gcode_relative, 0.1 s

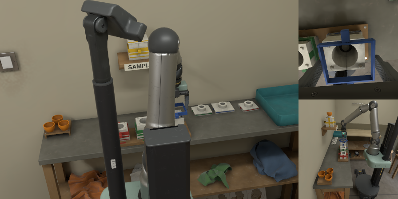R 428 -129 129, -1 -1 -100, 0 -100 1, 97. Base. Camera -904 127 936, 87 -10 -49, -14 -99 -6

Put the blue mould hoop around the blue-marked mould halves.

G91 G1 X0.8 Y1.1 Z-1.0 A0.0 B0.0 C0.0 S87.5
